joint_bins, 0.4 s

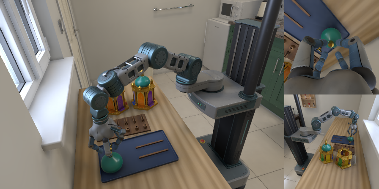R joints -6 -18 54 58 1 68 24, 694 224 122, 0 0 -100, 100 -1 0, 42, tips 0 -30 157, 30 0 157, 0 30 157, -30 0 157. Torso joints 582. Base. Camera 665 800 730, -20 -82 -54, -96 28 -7

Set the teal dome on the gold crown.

128 128 129 128 128 127 128 66 128 128 128 128 128 128 128 128 128 128 128 128 128 128 128 128
